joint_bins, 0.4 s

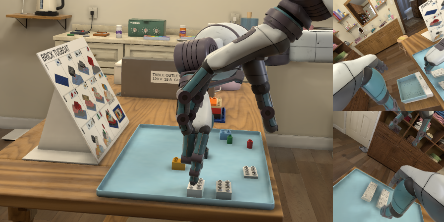R joints 124 3 -89 80 101 -55 -23, 672 342 58, 0 2 -100, -11 99 2, 46, tips 21 13 153, 22 103 155, 9 54 92. L joints 105 98 -51 123 76 -78 46, 582 542 215, 0 0 -100, -94 -33 0, 119, tips 22 14 152, 30 -130 154, 6 -130 154. Torso joints 283. Base. Camera 458 1436 438, 24 -94 -23, -97 -26 4

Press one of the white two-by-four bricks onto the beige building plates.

122 128 126 129 123 131 126 98 128 128 128 128 128 128 128 128 128 128 128 128 128 128 128 128 255 128 128 128 128 128 128 128 128 128 128 128 128 128
